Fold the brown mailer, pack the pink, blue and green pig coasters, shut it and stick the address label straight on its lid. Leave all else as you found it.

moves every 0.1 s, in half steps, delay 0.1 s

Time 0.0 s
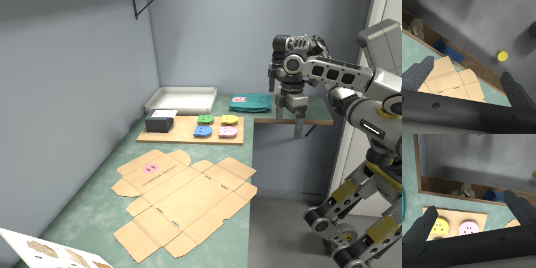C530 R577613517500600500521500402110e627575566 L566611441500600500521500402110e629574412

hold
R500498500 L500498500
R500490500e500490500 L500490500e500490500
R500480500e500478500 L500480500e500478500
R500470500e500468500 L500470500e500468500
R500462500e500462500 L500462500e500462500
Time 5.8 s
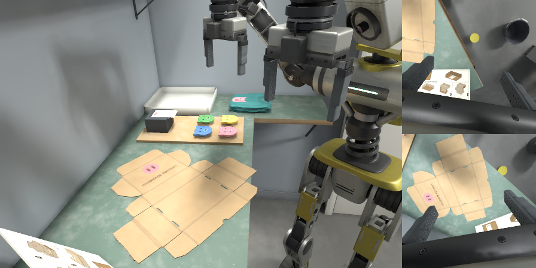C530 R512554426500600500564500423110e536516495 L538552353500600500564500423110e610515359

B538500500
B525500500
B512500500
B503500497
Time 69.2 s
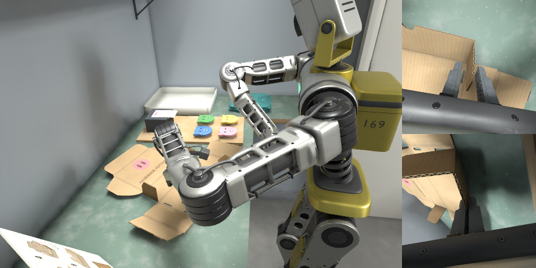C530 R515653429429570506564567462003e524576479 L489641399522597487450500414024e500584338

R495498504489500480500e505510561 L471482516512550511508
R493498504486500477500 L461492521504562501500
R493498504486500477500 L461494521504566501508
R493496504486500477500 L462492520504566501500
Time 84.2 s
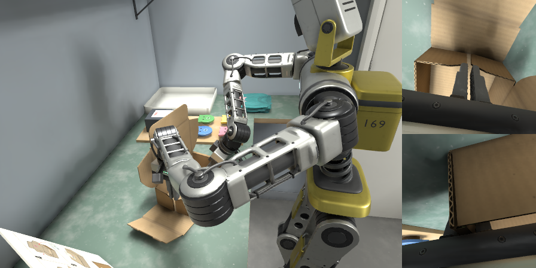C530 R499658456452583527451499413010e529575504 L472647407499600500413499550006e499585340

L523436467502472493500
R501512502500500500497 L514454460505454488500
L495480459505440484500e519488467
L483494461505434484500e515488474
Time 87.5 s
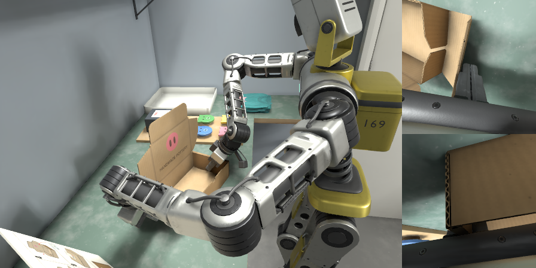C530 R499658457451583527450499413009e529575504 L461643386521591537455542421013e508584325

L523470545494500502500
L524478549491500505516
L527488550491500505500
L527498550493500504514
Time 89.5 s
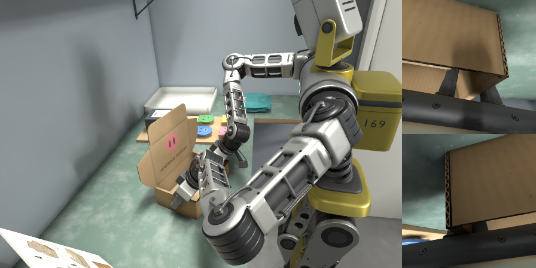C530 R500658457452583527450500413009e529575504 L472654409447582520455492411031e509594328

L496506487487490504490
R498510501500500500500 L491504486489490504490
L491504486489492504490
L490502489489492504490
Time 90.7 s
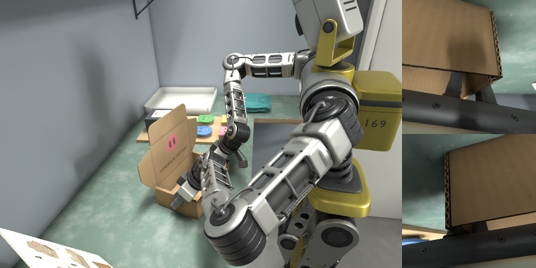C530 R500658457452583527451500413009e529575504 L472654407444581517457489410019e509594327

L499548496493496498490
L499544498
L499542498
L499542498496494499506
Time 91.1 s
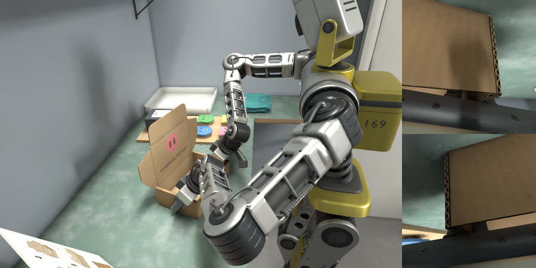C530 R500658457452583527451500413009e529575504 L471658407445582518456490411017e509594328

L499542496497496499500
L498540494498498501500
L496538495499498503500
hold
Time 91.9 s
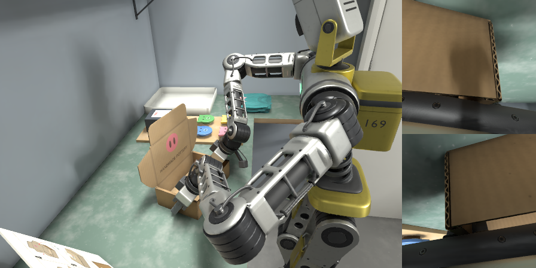C530 R500658457452583527451500413009e529575504 L472659406448584518455491411023e509594328

L497494503513506500500
L497494505516508499500
L497498505510506499500
hold
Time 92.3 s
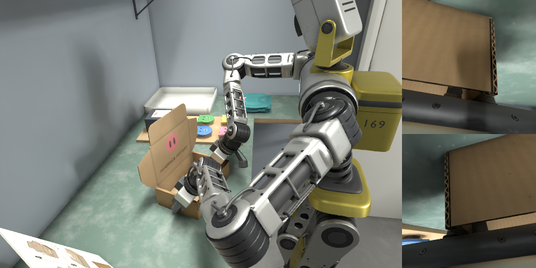C530 R500658457452583527451500413009e529575504 L472658407451583526451499413017e511593325

hold
hold
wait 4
L497504499
hold
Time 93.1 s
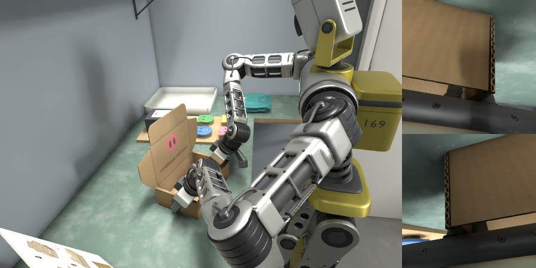C530 R500658457452583527451500413009e529575504 L472658408451583528451500413017e511592324

hold
hold
R499508496 L499504498500500500490
R494506500 L496504501
R471506522500496500500e505488515 L481504521502496499500
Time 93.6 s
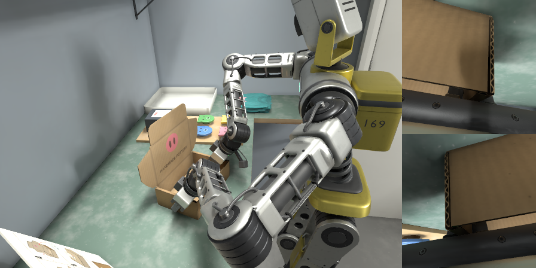C530 R500658457452583527451500413009e529575504 L471658407451583527451500413009e511592324

R446506547498492501500e513480534 L463504543502492499500
R432506562498490501500 L453504557500490500497
R432506562500490500500 L453504557500490500500
R431506560500490500500 L455504555502490499500
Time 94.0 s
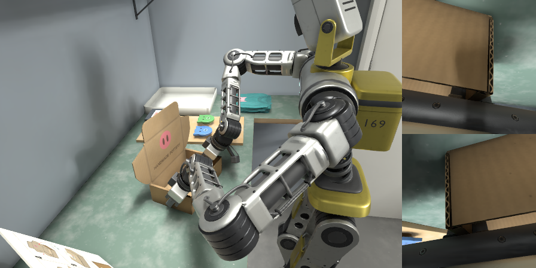C530 R491658465451583525455500411009e532572510 L465658414450583525455500411009e506595332

R436506556501490502500 L458504551502490499500
R458506539 L474504536
hold
hold
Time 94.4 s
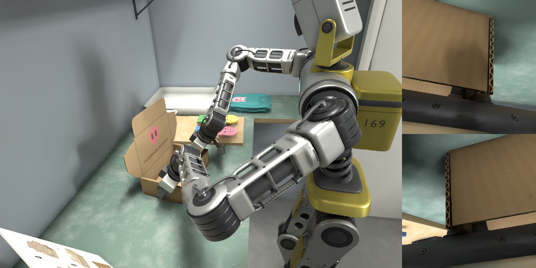C530 R479658476449583521461500408009e535570516 L457658423449583522461500408009e501597343

L501504504501500502500
hold
hold
R496506501501500502515 L501504502502500499515
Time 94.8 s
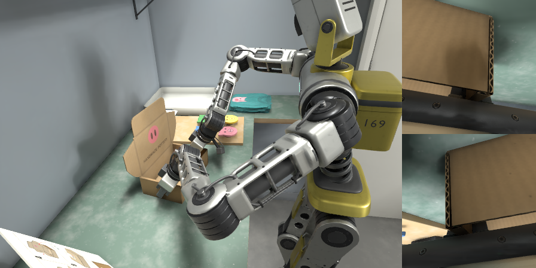C530 R479658476449583521461500408009e535570516 L457658424449583521461500408009e501598343

hold
hold
hold
R498500501500500500503 L501498502501500502503
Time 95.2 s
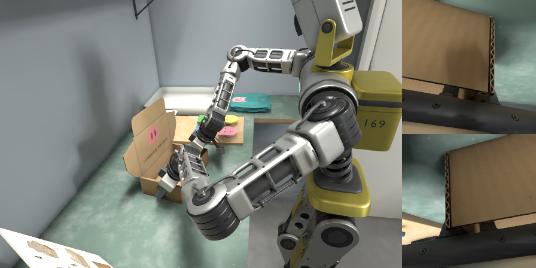C530 R479658476449583521461500408024e535570516 L457658424449583522461500408024e501598343

R498472501 L500470500e494482496
R496438501501500502503 L500436500500500500503
R498418501 L498418501
R503418503500500500507 L499422498498504501503
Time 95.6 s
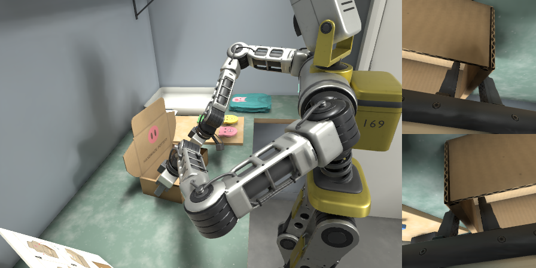C530 R479652476449583521461500408030e536566518 L457651424449583522461501408030e500594342

R519426515498500494500 L496442487492520496500
R541438529496500489513e540450540 L495462477489538491503
R560462548493500485500e555462554 L495474470486548490500
R571486565491498480514e570478566 L494476468486550490504
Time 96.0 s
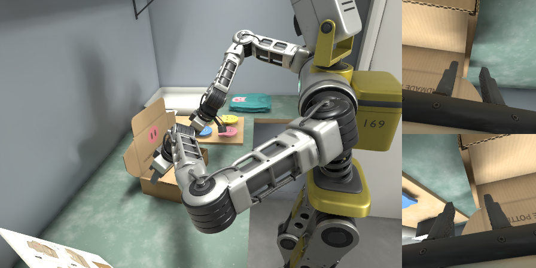C530 R483636479452585520461500408050e542556524 L456639421455586525448498415036e500587338

R576500574491498478500e578490567 L494476468484552490500
R576502574491498478513 L494476468484552490503
R578506572493498477500 L495476466484552490500
R578506572492498475514e592524557 L495476466486550490503
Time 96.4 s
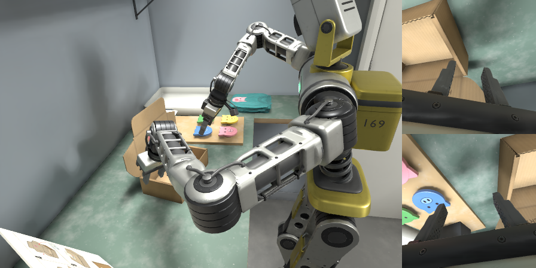C530 R499634494465593513463499407077e559553538 L455633414472591529420494440043e502581333

R578512572492498475500 L497476465486550488500
R578518572493498477513 L495476464484552488504
R576522572493498477500e587536529 L495476464484552490500
R570524566493498479500e583544524 L495478466487548492500e490482514
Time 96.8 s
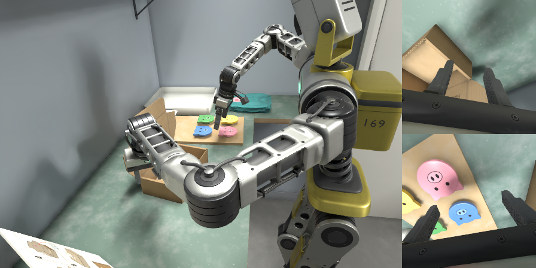C530 R516636509481598507464499407104e579558548 L454628407490596526404497474050e501577333

R543518543496498487500e550532513 L498486480490530495500
hold
R500502500 L499502498
R499500498 L499502498500500500500
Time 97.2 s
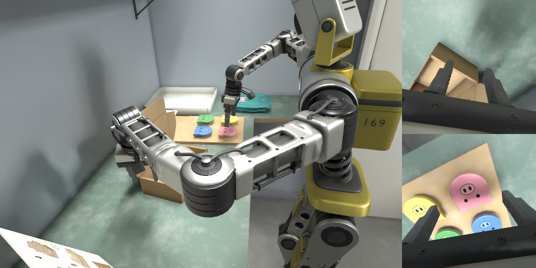C530 R526640518490599503465499406104e591564551 L454624402499598521400500496050e500574335

L500500500
hold
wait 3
R500498500
hold
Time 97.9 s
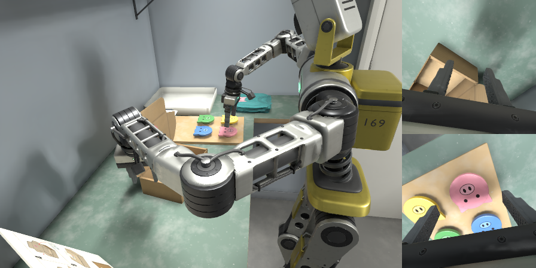C530 R526640518490599503465500406104e590564551 L454625402499598521400500496050e500574335

hold
hold
R495536504
R491568505500498500500
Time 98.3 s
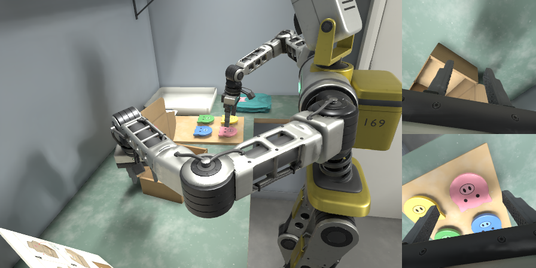C530 R525640518490599503465500406104e590564551 L454625402499598521400500496050e500574335

R491570505
R492550502
R498530501
R500518500
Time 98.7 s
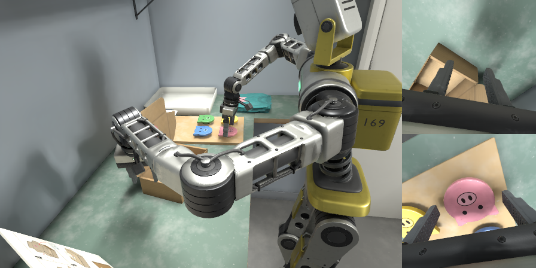C530 R524653519491600503466500406104e586568551 L454625402499598521400500496050e500574335

R500508500
hold
R498500501
R498500501500500500460
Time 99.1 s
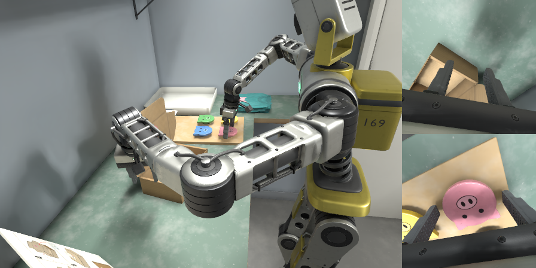C530 R524655519491599503466500406104e585569551 L454625402499598521400500496050e500574335

R500500500500500500460
R500500500500500500462
hold
R500500500500500500490
R500500500500500500490
R500496500500500500490
R500470500
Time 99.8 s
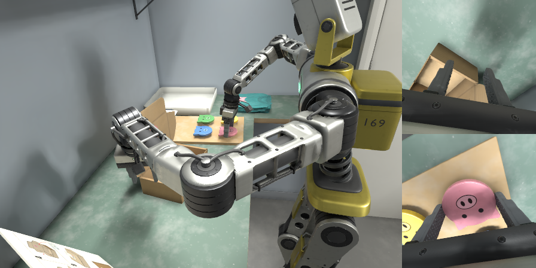C530 R524655519491600503466500406082e585569551 L454625402499598521400500496050e500574335

R500448500e515478501
R500458500
R500484500
R500498500
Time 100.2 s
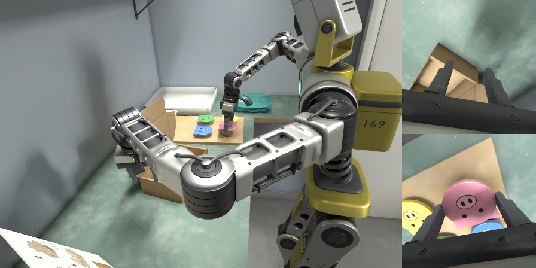C530 R524647519490599503466500406082e587566551 L454625402499598521400500496050e500575335

hold
R499492496
R489462478
R475432455
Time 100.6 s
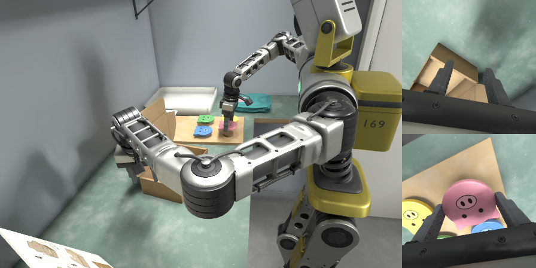C530 R524646518491600503466500406082e587566551 L454625402499598521400500496050e500575335

R458436434
R445460419500498500500
R436484413500496500500e399478459
R434496412e397480449
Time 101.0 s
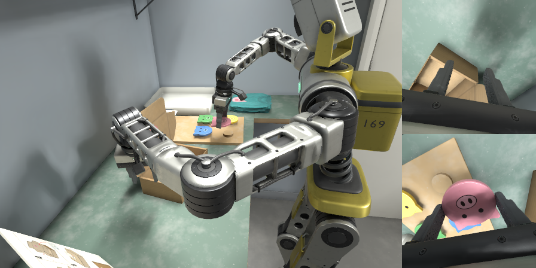C530 R514635504491600503467500406082e575560547 L454625402499598521400500496050e500575335

R432500413501496502500
R432500413
R432500413
R432498413498496501500
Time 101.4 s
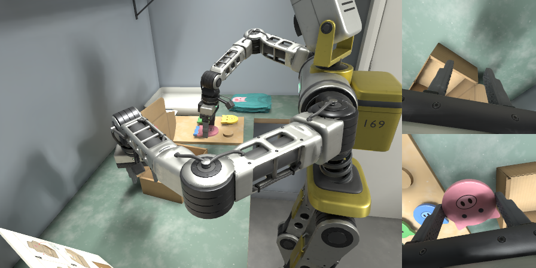C530 R499635485490599504469500405082e554558535 L453625402499598521400500496050e500575335

R432498413e428504420
R433498415501496502500
R432498413
R432500413500496500500
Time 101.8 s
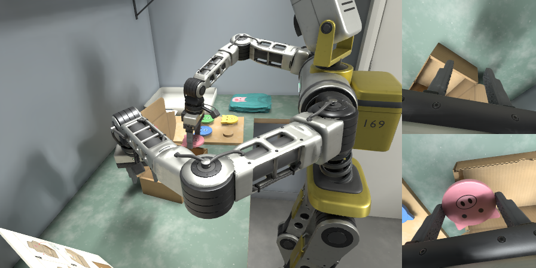C530 R484635466490599503471500404082e538560519 L453625402499598521400500496050e500575335

R432500413
R436500420499496503500e466514406
R461498450e480506439
hold
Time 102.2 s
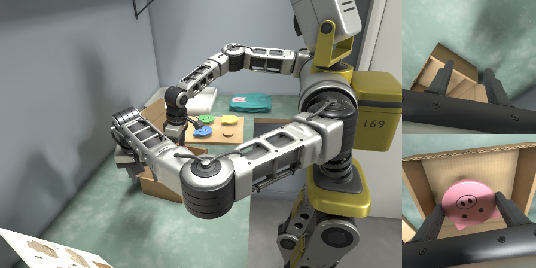C530 R471635449490600502474500404082e527564498 L453625402499598521400500496050e500575335

R499498503
hold
R500506500
R501540502
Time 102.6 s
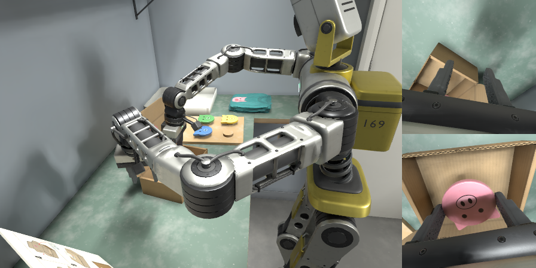C530 R470635448490599502474499403082e527564496 L454625402499598521400500496050e500575335

R501576502
R501594502
R503592501
R503572501e498540486
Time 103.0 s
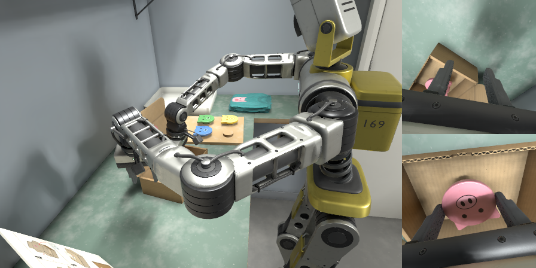C530 R470650448490599502474500404082e526572494 L453625402499598521400500496050e500575335

R500548500e497522484
R500526500
R501516502
hold
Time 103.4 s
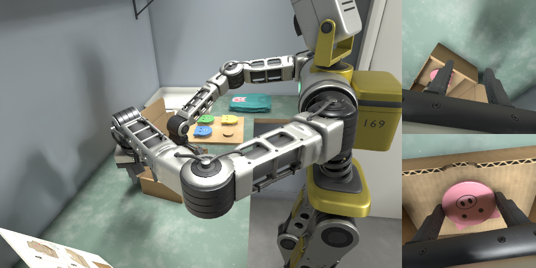C530 R470660449490599502474500404082e526578492 L453625402499598521400500496050e500574335

R500502500500500500518
hold
hold
hold
